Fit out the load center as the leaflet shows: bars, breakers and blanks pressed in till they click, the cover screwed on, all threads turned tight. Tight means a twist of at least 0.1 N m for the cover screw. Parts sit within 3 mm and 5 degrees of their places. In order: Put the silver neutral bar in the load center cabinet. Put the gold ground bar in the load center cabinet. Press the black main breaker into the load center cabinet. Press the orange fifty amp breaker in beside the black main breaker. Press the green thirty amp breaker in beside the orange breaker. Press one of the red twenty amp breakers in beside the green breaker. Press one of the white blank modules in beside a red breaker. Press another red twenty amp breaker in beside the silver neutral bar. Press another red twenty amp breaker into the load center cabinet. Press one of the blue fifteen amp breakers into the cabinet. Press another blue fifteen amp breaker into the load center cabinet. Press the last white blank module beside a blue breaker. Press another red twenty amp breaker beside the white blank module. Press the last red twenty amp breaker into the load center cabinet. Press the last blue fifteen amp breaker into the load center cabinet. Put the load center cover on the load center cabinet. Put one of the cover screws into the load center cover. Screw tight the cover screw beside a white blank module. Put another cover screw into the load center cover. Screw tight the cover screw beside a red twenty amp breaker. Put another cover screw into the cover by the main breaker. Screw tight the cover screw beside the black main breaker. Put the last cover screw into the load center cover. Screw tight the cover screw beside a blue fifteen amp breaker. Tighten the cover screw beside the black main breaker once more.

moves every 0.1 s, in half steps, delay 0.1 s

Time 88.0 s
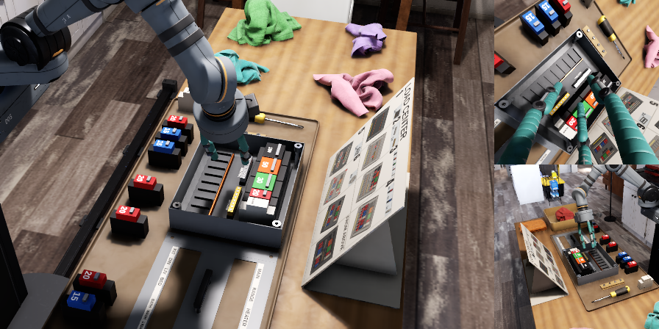C541 R498715513511588546519453586062e452611496

R439502592
R441502590
R441500592500500502500
R441500592
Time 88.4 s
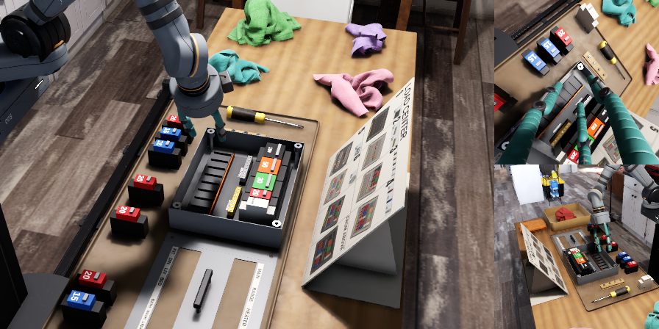C541 R483715535511588546519453586062e443602513

R441500592
R442500587
R447502579
R457506567
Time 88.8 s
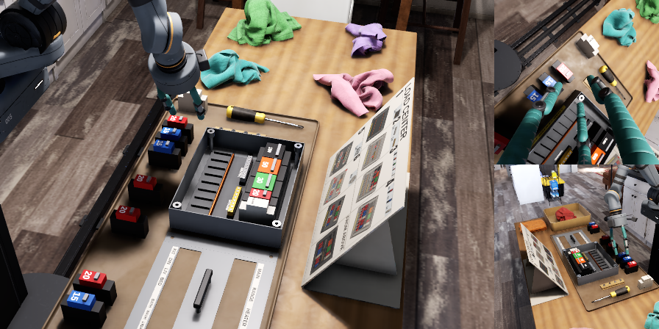C541 R472715552510588546519453586062e437598524

R469514549
R478520532
R490520516
R497518505
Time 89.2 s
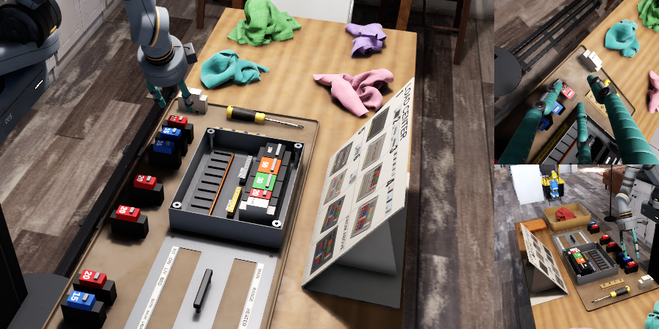C541 R466718561510588546519453586062e435598532

R500510500498500500500
hold
R500500500500500500500
hold
